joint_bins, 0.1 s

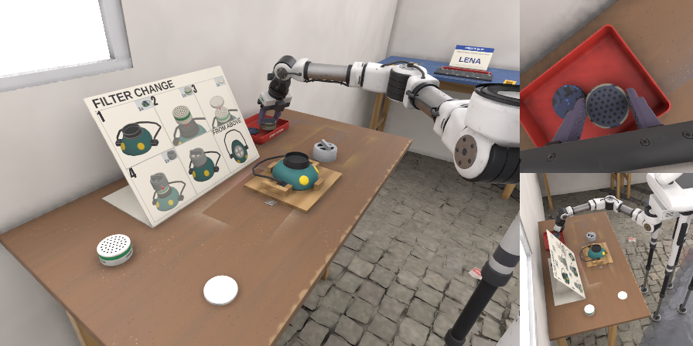R joints 57 95 -94 68 -97 69 37, 907 -278 862, 37 -15 -92, -39 -92 -1, 58. Torso joints 562. Base. Camera 302 644 1280, 49 -71 -51, -82 -58 2

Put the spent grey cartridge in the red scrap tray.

128 127 128 128 128 127 128 110 128 128 128 128
